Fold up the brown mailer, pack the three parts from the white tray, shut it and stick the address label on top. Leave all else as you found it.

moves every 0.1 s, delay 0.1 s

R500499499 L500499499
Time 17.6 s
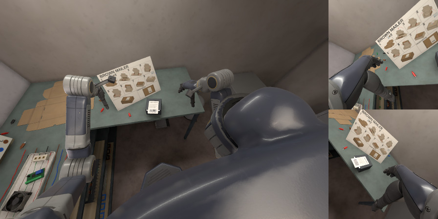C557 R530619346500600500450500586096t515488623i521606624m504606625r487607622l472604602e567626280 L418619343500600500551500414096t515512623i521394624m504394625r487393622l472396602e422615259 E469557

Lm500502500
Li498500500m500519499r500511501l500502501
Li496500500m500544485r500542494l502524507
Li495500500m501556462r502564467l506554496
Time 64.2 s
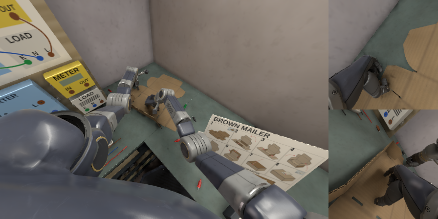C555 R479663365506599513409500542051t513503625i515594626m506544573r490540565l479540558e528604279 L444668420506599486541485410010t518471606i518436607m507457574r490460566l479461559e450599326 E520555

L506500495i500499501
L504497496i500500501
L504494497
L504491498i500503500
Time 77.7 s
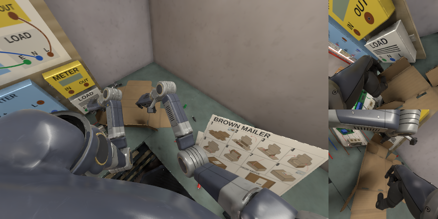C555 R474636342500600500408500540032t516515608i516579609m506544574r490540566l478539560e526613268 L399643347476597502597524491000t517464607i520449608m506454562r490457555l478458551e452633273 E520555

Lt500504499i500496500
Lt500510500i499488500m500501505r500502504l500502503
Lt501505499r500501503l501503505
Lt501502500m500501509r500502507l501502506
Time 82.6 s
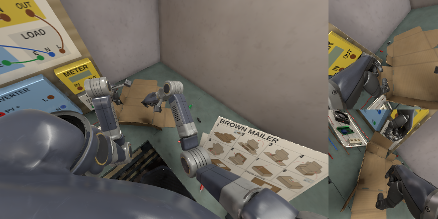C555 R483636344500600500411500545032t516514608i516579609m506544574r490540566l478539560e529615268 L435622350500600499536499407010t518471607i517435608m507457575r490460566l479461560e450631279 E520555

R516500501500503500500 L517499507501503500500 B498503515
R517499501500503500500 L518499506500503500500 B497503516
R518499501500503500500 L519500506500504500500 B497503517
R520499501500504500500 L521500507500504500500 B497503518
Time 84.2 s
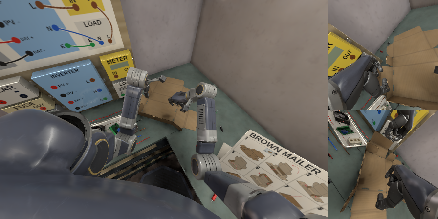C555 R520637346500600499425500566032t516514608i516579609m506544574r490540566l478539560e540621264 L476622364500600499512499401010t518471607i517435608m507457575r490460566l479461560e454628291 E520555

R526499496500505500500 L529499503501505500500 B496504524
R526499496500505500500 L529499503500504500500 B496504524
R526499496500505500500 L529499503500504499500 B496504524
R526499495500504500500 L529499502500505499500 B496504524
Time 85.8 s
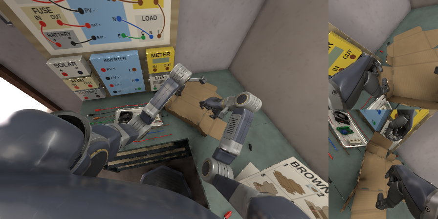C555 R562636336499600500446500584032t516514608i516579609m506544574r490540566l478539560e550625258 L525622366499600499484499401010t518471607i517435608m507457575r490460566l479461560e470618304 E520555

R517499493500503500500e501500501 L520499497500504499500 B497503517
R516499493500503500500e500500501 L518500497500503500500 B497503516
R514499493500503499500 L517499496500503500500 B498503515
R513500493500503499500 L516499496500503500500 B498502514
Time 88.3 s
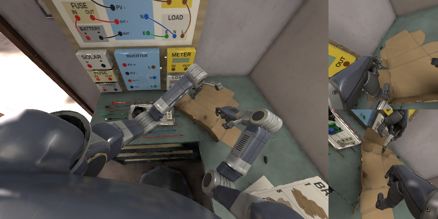C555 R577638323500600503484497599032t516514608i516579609m506544574r490540566l478539560e549631243 L549624362500600498444499417043t515491620i515410623m507457575r490460566l479461560e476614308 E520555

R493502487502517501500 L502502498500518499500
R493502487501517501500 L502502497499519499500t498501500
R493502488501517500500 L502502498499519499500t499501500
R492502488502517500500 L503502498499518499500
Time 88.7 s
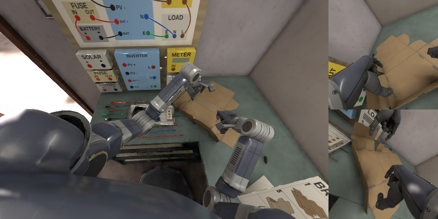C555 R575639318500600505508495600032t516514608i516579609m506544574r490540566l478539560e548633233 L550625361501600497425499433048t516496625i515409625m507457575r490460566l479461560e474614309 E520555

R492503488502518500500 L503502498499518500500t500501500
R493502488502518500500 L502502498499518500500
R493502488502517501500 L502502498499518499500
R493502488501517501500 L503502498499518499500
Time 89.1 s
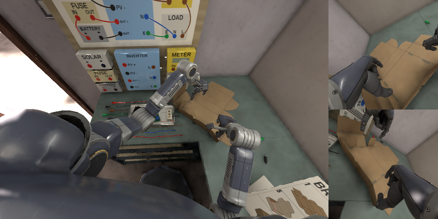C555 R572640313502600508534492594032t516514608i516579609m506544574r490540566l478539560e551633221 L551626361500600496410498457050t515498624i515409625m507457575r490460566l479461560e474611312 E520555

R493502488501518500500 L503502498500518499500
R493502488502518500500 L502502498500518499500
R492502488502517501500 L502503497499518500500
R492502488501517501500 L503504498499518500500
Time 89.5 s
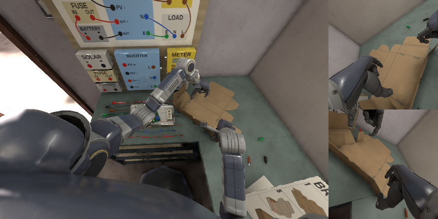C555 R569641308504599510558490581032t516514608i516579609m506544574r490540566l478539560e554633214 L553627360500600495401499484050t515498624i515409625m507457575r490460566l479461560e475608314 E520555

R493502488501518500500 L503509498499519499500
R493503488502518500500 L502515498499518499500
R493503488502517500500 L502526498500513499500
R493505488501517500500 L501537498500508500500
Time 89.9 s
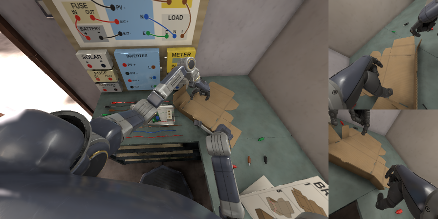C555 R566642303506599511578488562032t516514608i516579609m506544574r490540566l478539560e556632213 L554632359499600493401500512050t515498624i515409625m507457575r490460566l479461560e478603317 E520555

R494514491501514501500 L500542498500504500500
R496521494501509501500 L499543499
R498515496500504500500 L499543499
L499540499
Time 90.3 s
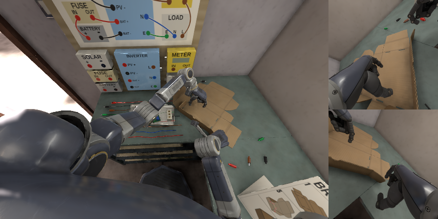C555 R564648300508599512589488544032t516514608i516579609m506544574r490540566l478539560e557632212 L555650359498600493402500520050t515498624i515409625m507457575r490460566l479461560e479605315 E520555

L499528499
L500515499
L500509499
L499508499
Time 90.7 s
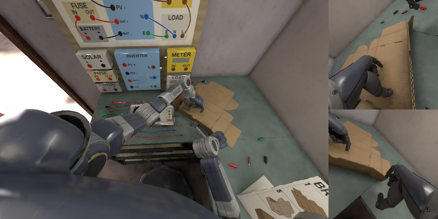C555 R564649299508599512589488544032t516514608i516579609m506544574r490540566l478539560e557632212 L555663359499600493402500520050t515498624i515409625m507457575r490460566l479461560e480606314 E520555

L498509499
R500501500 Li500499500
hold
Lt498498501
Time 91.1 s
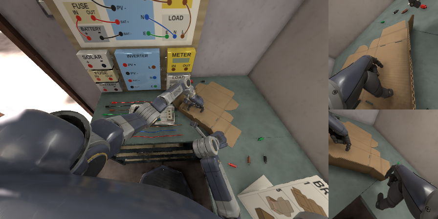C555 R564649300508599512589487544032t516514608i516579609m506544574r490540566l478539560e558632213 L555663360499600494402500520051t516499624i515410625m507457575r490460566l479461560e481606315 E520555

Lt498497501
Li500498500
R499499501 Lt497496500
R499500502 Li499498500
hold
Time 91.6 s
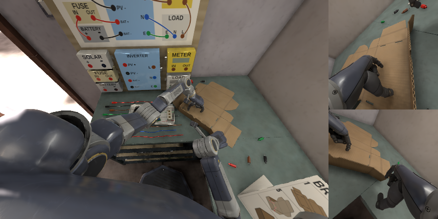C555 R564649300508599512589488544032t516514608i516579609m506544574r490540566l478539560e557632213 L555663360499600494402500520051t516499625i516410625m507457575r490460566l479461560e481606315 E520555

Li499498500
Lt497496500i499498500
hold
R500509500 Lt496501500i499492499
R502526500501500501500 L498510499i499491499
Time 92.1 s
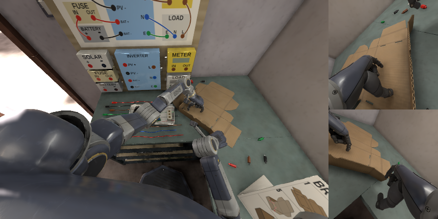C555 R564651300508599512589488544032t516514608i516579609m506544574r490540566l478539560e558632213 L555663360499600494402501520051t516499624i515408626m507457575r490460566l479461560e481606315 E520555

R504534500 L498511499t496502501i499491499
R505531501501501501500 Li500499500
R508524505500500501500 Lt497500501i501503501
R518507511 L496510499t500499500
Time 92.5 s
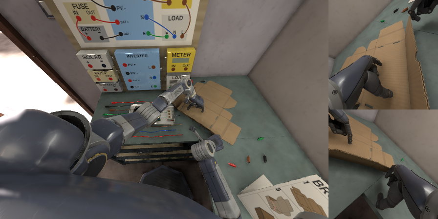C555 R565663301508599513589487543032t516514608i516579609m506544574r490540567l478539560e559631209 L556663361498600495402499519059t513502625i514400625m507457575r490460566l479461560e481605316 E520555

R521496514 Lt501493501i501509502m500500498r500500499l500500499
R519494516 Lt501485501i501516502m500500497r500500497l500500497
R514495519 Lt501477501i501524502m500500497l501500497
R510495523 Lt501478501m500500497r500500497
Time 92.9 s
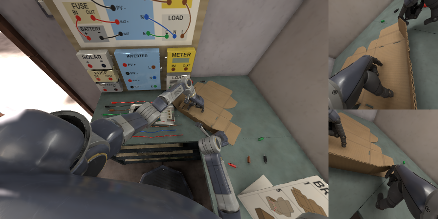C555 R574662307507599513589488543032t516514608i516579609m506544574r490540567l478539560e556632211 L556663360499600494402500520057t515502625i515403625m507457572r490460564l479461558e481606315 E520555

R505493524 Lt501481500i501518501m500500497r500500497l501499497
R500491523 Lt501488500i501510500m500500497
R495490520 Lt500495500i500504500m500500497r500500497
R491491517i500501500 Lt500499500i500499500m500500497r500500497l500500498
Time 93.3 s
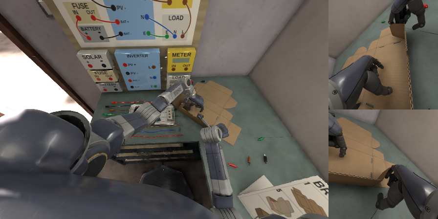C555 R576659317507599513590488543032t516514608i516579609m506544574r490540567l478539560e552633222 L556663361499600494402501520043t515493625i515414627m507457569r490460561l479460555e481606315 E520555

R489492514i500501499 Lt500502500i500497500m500500497l500500498
R488493511 Lt500504500i500495500m500499498r499499498l500499499
R489495510t500501500i500498500r500500499 Lt500505500i500494500m500499500r499498500l500499500
R491499509t500505499i501495499m500500498r500500498l500500499 Li500493499m500500502r500499502l500500502
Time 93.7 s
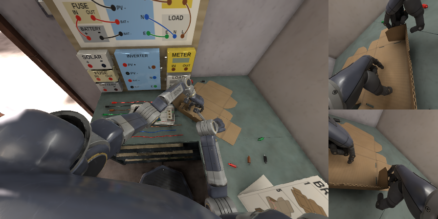C555 R571655323507599513590488543032t516514608i516580609m506544575r490540566l478539560e550633229 L556663360499600494402501520043t515493625i515415627m507456566r490459558l479460553e481606315 E520555

R490501508t500509498i501491498m500500497r500500497l501500497 Lt500506499i500492499m500500503r500500503
R490502507t501514497i502486496m500500497r500500497 Li500495499m500500503r500501503l500501503
R490501506t501514496i502488495m500500497r500500497l501501497 Lt501505499m500500503r500500503
R491500505t502498500i500503501m500499501r500500502l500500502e494499505 Lm500500503r500500502l500500502
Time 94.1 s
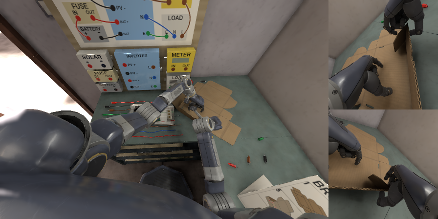C555 R567656326507599513589488543015t515525606i518566605m506545572r490540563l479539557e548633233 L556663360499600494402500520048t515495625i515408626m507456569r490459562l478460556e481606315 E520555

R492500504i499503502 Lr500500502
R492501503t503495500i499505503m500500502r500500502l500500502 Lt501506500i500497500m500500502l501500501
R494502501t500498499i500497500m500500501r500500501l500500501
R495501501t500506498i501492498m500500499r500501498l500500499 Lr500500501l501500501
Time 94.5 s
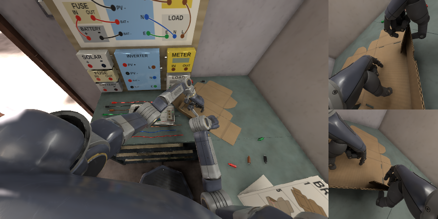C555 R565656327507599513589488543022t517520606i517570607m506544573r490540565l479539559e547633234 L556663360499600494402500520047t515495625i515408626m507456572r490459564l479460557e481606315 E520555

R495501500t500511497i502488495m500500497r500500497l500500497
R494500500t502517495i503484492l501500497 Lt500506500m500500501
R494500500t502512497i502491496m500500497r500500497
R495500500t502512496i501493498m500500497r500500497l501501498
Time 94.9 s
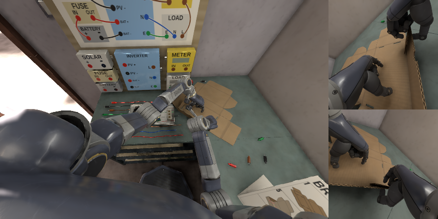C555 R563656327507599513589488543008t515528605i519556601m506545571r490540562l479539556e546633234 L556663360499600495402500520049t515495625i515406626m507456573r490459564l479460558e481605315 E520555

R495500500t502507497i499501502m500500497l500501498
R496501499t503508496i500500501m500500497r500500497l500500498
Rt503504498i500500502m500500497l500500498
Rt503509496i501492500m500500497r500501497l500501498
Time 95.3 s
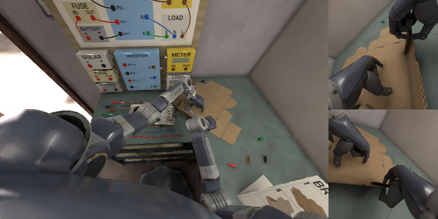C555 R561656327507599513589488543003t515533605i519556602m506546567r491540559l479540554e546633234 L556663360498600495402500520049t515495625i515407626m507456573r490459564l479460558e481605315 E520555

Rm500500497l500501498
Ri501490499
Rt503507495i501492498m500499498r499501499l500501499
Rt503505496i501494499l500501499
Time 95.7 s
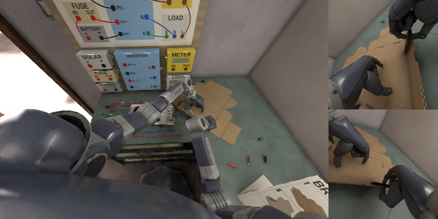C555 R561656327507599514589487543002t515534607i519556604m506546564r490541557l479541552e546633234 L556663360498600495402500520049t515495625i515406626m507456573r490459564l479460558e481605315 E520555

Rt502504497i500496499
R498503500t501501499i500498500m500501500r501500500
R498502500t500499500i500501500m500501501l500499501
R499497501t500497500i500502500
R501490502t500496500i499503500
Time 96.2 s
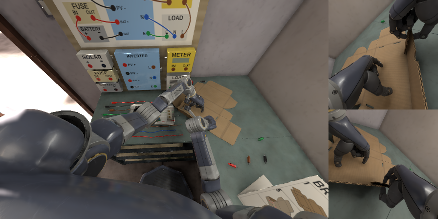C555 R561656327507599513589488543004t515533607i519557604m506546563r491542557l478541551e546633234 L556663360498600495402500520049t515495625i515406626m507456573r490459564l479460558e481605315 E520555

R504483502t500496501
R507479502499499499500t501498499i500502500
R511478504499493497500
R516479506498486495500i500501501m500499502r500499502l501500501
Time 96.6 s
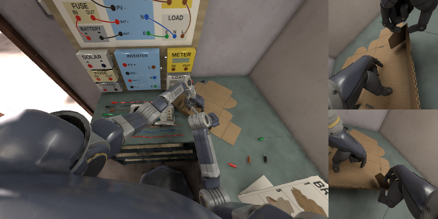C555 R563648328508599513588487545010t515529607i519560604m506546564r491542557l478541552e545632237 L556663360498600495402499520048t515495625i515406626m507456573r490459564l479460558e481605315 E520555

R524487507497484494500t501500500i499502502m500499505r500498503l500500503
R530495509497484494500t501501500i499503502m500499505r499499506l500499503
R532499511498483494500t501501500i499503502m500500505r499499504
R533499511498483494500t501501500m500500503r499499503l501498503
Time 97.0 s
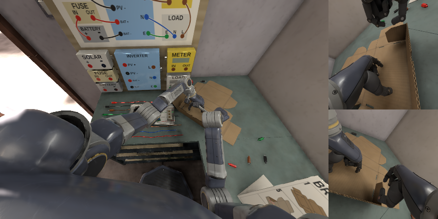C555 R575643331513598511573483566010t516529606i518563606m506545569r491540561l478540555e547632237 L556663360498600495402499520048t515495625i515406626m507456573r490459564l479460558e481605315 E520555

R533500510498483494500t501500500i500501501r500500502l501499503
R533500510498483493500m500500502r500500502l501499503
R532500511498483493500r500500502
R532500511498483494500m500500502r500500502l500500502
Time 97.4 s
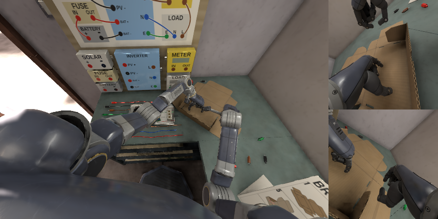C555 R590643336519597512552479583010t517529606i518564608m506545571r490540564l479539558e548632239 L556663360498600495402499520048t515495625i515406626m507456573r490459564l479460558e481605315 E520555

R533499510498483494500
R533500510497483493500m500499501r500501501
R533500510497483493500m500499501
R532500510498483493500
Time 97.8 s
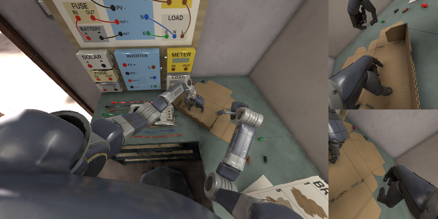C555 R605643340525596514526480594010t517529606i518564608m506544573r490540566l479539560e552630246 L556663360498600495402499520049t515495625i515406626m507456573r490459564l479460558e481605315 E520555

R531503510498483493500m500499501
R527508509498483494500
R519520506498484494500m500500501
R511533503498486494500
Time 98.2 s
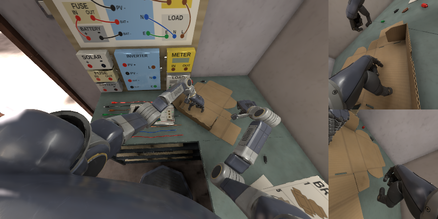C555 R619647344530594518496482598009t517529606i518564608m506543574r490540566l479539560e560627255 L556663360498600495402500520049t515495625i515407626m507456573r490459564l479460558e481606315 E520555

R504540501498487495500
R500539500498489496500
R499524500499494497500
R498507500
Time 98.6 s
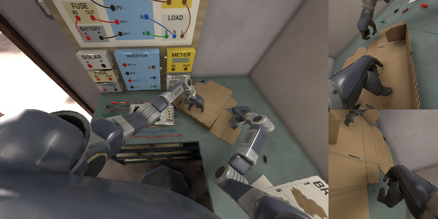C555 R621662345532593520481486597010t517529606i518564608m506544574r490540566l479539560e562627253 L556663360498600495402500520049t515495625i515407626m507456573r490459564l479460558e481606315 E520555

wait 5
R499500501
hold
hold
hold
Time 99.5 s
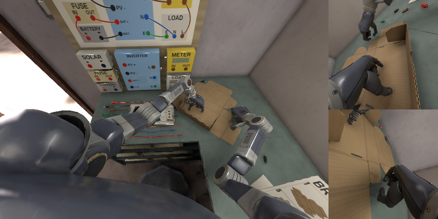C555 R621662345533592520480485597010t517529606i518564608m506544574r490540566l479539560e562628253 L556663360498600495402500520049t515495625i515407626m507456573r490459564l479460558e481606315 E520555

R500500508500497500500
R500500514500495500500
R500499511e503494512
hold
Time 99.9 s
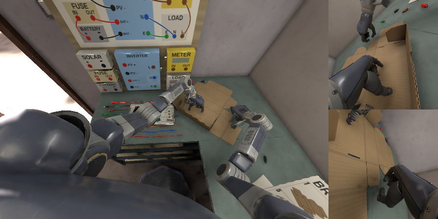C555 R621662349532592522476485596010t517529606i518564608m506544574r490540566l479539560e563626256 L556663360498600494402500520049t515495625i515407626m507456573r490459564l479460558e481606315 E520555

hold
hold
R499500500
R499502500
R499509500 L494513498
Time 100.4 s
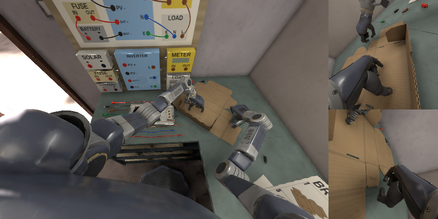C555 R621662349532592522476485596010t517529606i518564608m506544574r490540566l479539560e563626257 L556663360498600495402500520049t515495625i515407626m507456573r490459564l479460558e481606315 E520555

R499516501 L494515498
R499513501
R499506501
R497503502
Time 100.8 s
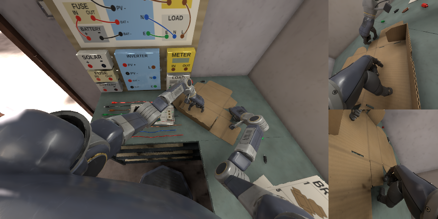C555 R621667349532592522476485596010t517529606i518564608m506544574r490540566l479539560e563626257 L556663361499600495402500520049t515495625i516407626m507456573r490459564l479460558e481605315 E520555

R496502504
R495502505500499500500
R494501505
R495499503t502499501
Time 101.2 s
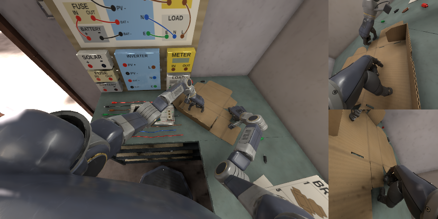C555 R620667350532592522476485596009t516530606i518564608m506544574r490540566l479539560e563626257 L556663361499600495402500520049t515495625i516407626m507456573r490459564l479460558e482605315 E520555

R496496502t502500501
R496492502
R495489503t502501500
R494485505
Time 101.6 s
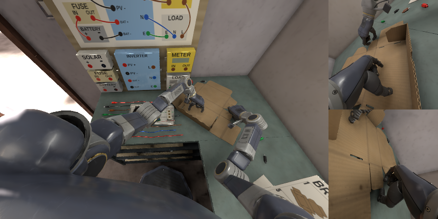C555 R619666351532592522476485596011t517528608i518564608m506544574r490540566l479539560e563626257 L556663361499600495402500520049t515496625i516407626m507456573r490459564l479460558e481605315 E520555

R493482506
R490480508t503503498
R486480511t503504497
R482481514
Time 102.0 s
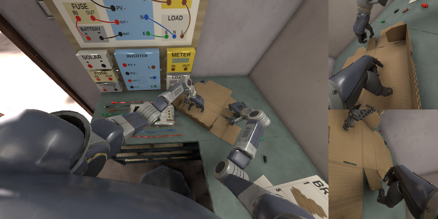C555 R617657353532592523476485596012t516527608i518564608m506544574r490540566l479539560e563625259 L556663361499600495402500520049t515496625i515407626m507456573r490459564l479460558e481605315 E520555

R479485517t504504497
R476491519t504504498
R475497520
R475504520
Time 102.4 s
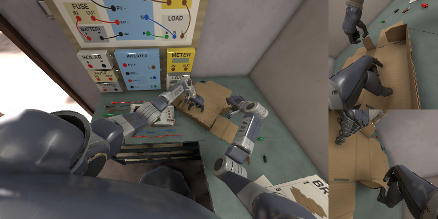C555 R609650360532592523475485596008t517531603i518564608m506544574r490540566l479539560e561623263 L556663361499600495402500520049t515496625i515407626m507456573r490459564l479460558e482605316 E520555

R477511519499500500500t503500502
R479515517t503497503
R481515516t501496503
R484515513t500497503
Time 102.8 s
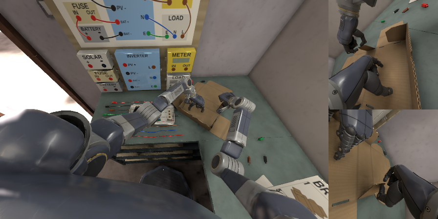C555 R601653367532592522475486596007t520532604i518564608m506544574r490540566l479539560e560622264 L556663361499600495402500520049t515496625i516407626m507456573r490459564l479460558e482605315 E520555

R486517510t499497503
R490518508t499498502
R493517506t498498501
R496514503t498499501
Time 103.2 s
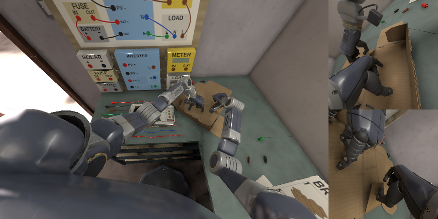C555 R595660372532592522476486596010t520529607i518564608m506544574r490540566l479539560e558622266 L556663360499600495402500520049t515496625i516407626m507456573r490459564l479460558e482605315 E520555

R498506502
R499483501t499500500
R500459499e496498505
R505455488t500501499
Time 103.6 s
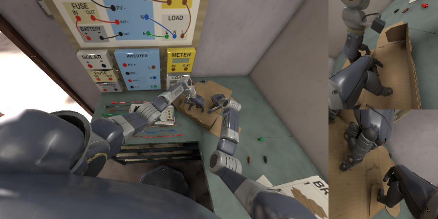C555 R594661372532592522476485596011t518528608i518564608m506544574r490540566l479539560e558621266 L556663360499600495402500520049t515496625i516407626m507456573r490459564l479460558e481605315 E520555

R511464474t500501499
R517481462
R521495454
R522501451
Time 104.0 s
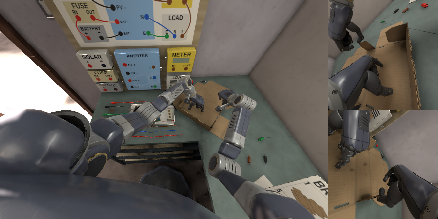C555 R598645362532592523475485596010t517529607i518564608m506544574r490540566l479539560e557624262 L556663360499600495402500520049t515496625i516407626m507456573r490459564l479460558e482605315 E520555

R523501450
R522501450
R522502450
R522502450
